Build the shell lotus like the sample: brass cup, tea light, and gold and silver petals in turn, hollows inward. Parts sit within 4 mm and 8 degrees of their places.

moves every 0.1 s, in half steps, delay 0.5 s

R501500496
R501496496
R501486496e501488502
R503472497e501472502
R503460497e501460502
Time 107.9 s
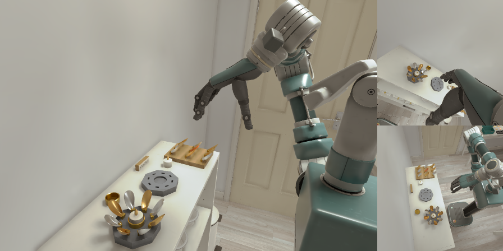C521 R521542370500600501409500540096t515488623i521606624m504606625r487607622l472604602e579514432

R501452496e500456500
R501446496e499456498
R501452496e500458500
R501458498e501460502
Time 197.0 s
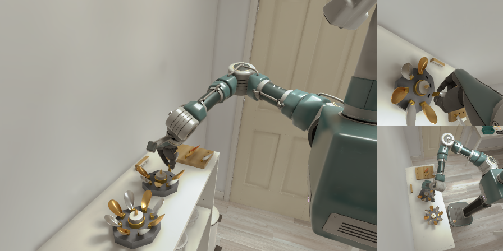C521 R489604423522596517432503573002t515535624i516558625m507545563r490543556l478542551e549532456

R501504498497500497500
R503508497496500493500
R504508499496502495500
R502506501
R502504501
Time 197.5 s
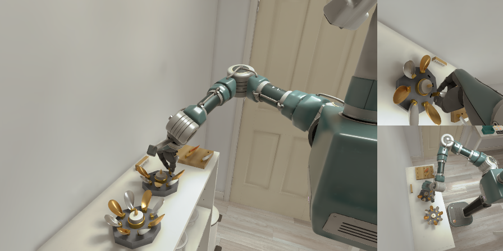C521 R489607423522596517432503573002t515535624i516558625m507545563r490543556l478542551e548534456

R502504501
R501506498
R501506496
R501504496
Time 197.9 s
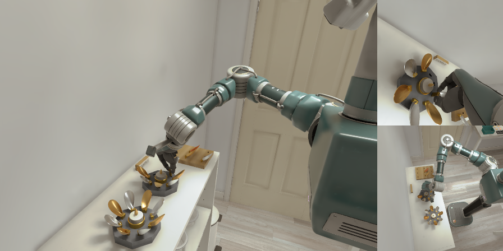C521 R489609423525596515432506573002t515535624i516558625m507545563r490543556l478542551e548534456

hold
hold
hold
R501504498
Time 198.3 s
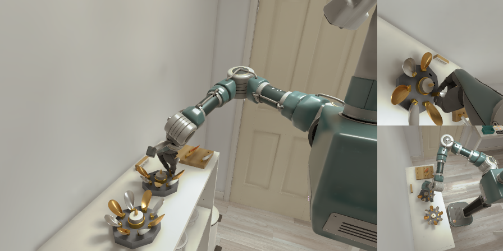C521 R489610424525596514432507573002t515535624i516558625m507545563r490543556l478542551e548535457

R501508498
R501510496
R501506496
R501502498
R501500498
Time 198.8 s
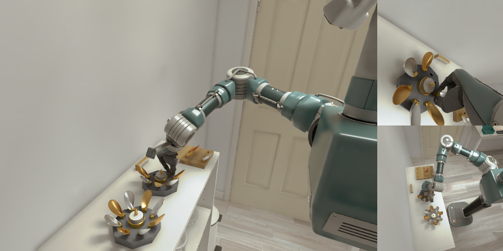C521 R489611424525596515432507573002t515535624i516558625m507545563r490543556l478542551e548536457

hold
hold
Rt501508498i501493498
Rt500501500i500499500
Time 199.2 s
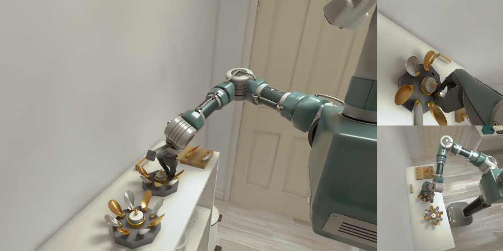C521 R489613424525596514432507573002t515535624i516558625m507545563r490543556l478542551e548537457

Rt500499500i500501500
Rt500499500i500502500
Rt500499500i500503500
Rt500498499i499503500
Rt500498499i499504500
Rt500498499i499504500
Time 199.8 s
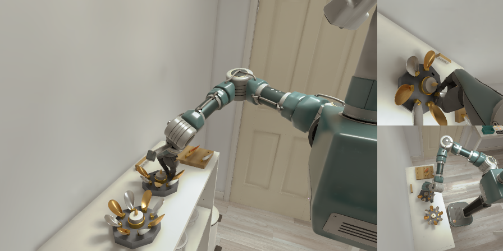C521 R489613424525596515432507573004t515533624i516559625m507545563r490543556l478542551e548537457

hold
Rt501498500i500503500
Ri500502501
R501498498t501498501
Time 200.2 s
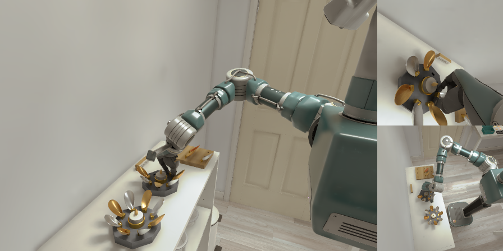C521 R489613424525596514432507573006t515532624i516560624m507545563r490543556l478542551e548537457

Rt500498501
R499498498
R497498497
R492496494
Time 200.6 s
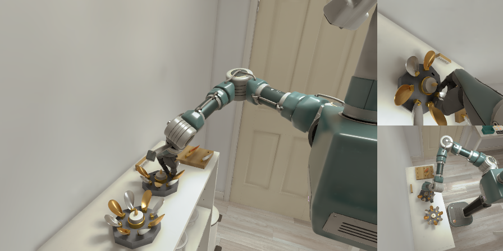C521 R489613424525596514432507573009t515531623i515564624m507545563r490543556l478542551e548537457

R492490492i500499500m500499503r500498502l500499502
R494482493i499500500r500499504l500499503
R494472493m499499507r500498507l501498506
R493462491i500501500m499500505l501499503e498478494
